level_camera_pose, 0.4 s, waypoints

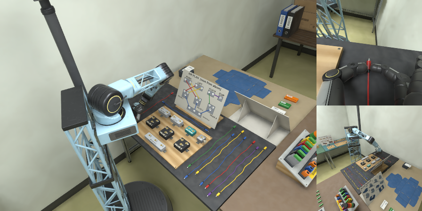R -404 1382 1423, -66 64 -41, -62 -15 77, 5, tips 0 -16 158, 30 125 157, 0 12 160, -30 125 157. Camera 1393, -7 66 75, 99 11 0
R399846606434564459438485577005t500500500i500500500m500500500r500500500

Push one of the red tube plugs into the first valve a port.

R399844606434563459438485577000t500510494i500487511m500483490r500487510
